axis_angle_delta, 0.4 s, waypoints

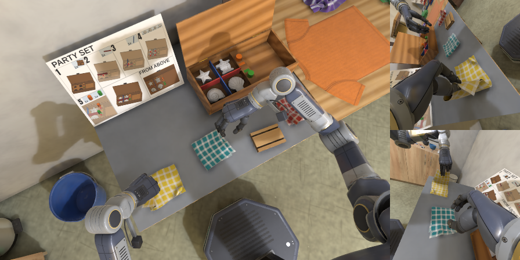R 484 -43 152, -23 29 -93, 32 92 21, 29, tips 15 25 124, 23 69 125, 6 69 125, -10 40 66, -21 39 60. L 445 292 102, 23 9 -97, -13 99 7, 0, tips 16 -39 126, 23 -51 126, 9 -50 127, -10 -43 56, -22 -42 51. Base. Camera 303 173 946, 29 -14 -95, -47 -88 -1

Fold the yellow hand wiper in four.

right position: 0.0 0.0 0.0; gripper: 2.9; thumb: -0.1 0.1 0.0; middle: 0.0 0.0 0.0; ring: 0.0 0.0 0.0; little: 0.0 0.1 0.0
left position: 0.1 -2.2 -0.5; rotation: 0.93 -0.12 -0.35 6.2; thumb: 0.1 -1.9 -0.7; index: -0.2 0.8 -0.3; middle: -0.3 1.0 -0.6; ring: -0.1 0.0 0.0; little: 0.1 0.1 0.1
base: 0.0 0.0 0.0
